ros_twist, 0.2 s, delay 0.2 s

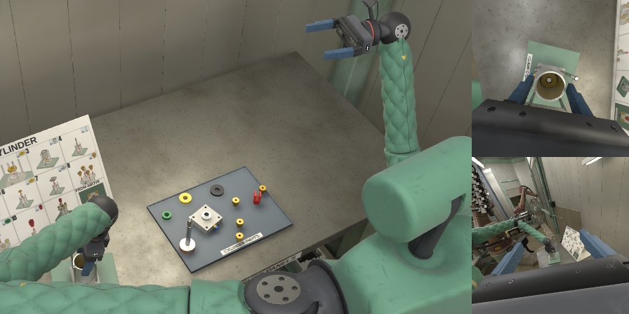R 731 -159 681, 7 99 -7, 100 -8 -6, 110. L 645 486 112, 2 26 -97, 100 -7 0, 66. Base. Camera -383 644 1656, 60 -33 -73, -37 -92 12

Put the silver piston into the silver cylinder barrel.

right_twist: {linear: {x: -0.002, y: 0.001, z: 0.001}, angular: {x: 0.00, y: 0.00, z: 0.00}}
right_gripper: {position: 0.110}
left_twist: {linear: {x: 0.005, y: -0.068, z: 0.170}, angular: {x: 0.11, y: -0.14, z: -0.37}}
left_gripper: {position: 0.066}
cmd_vel: {linear: {x: 0.000, y: 0.000}, angular: {z: 0.00}}
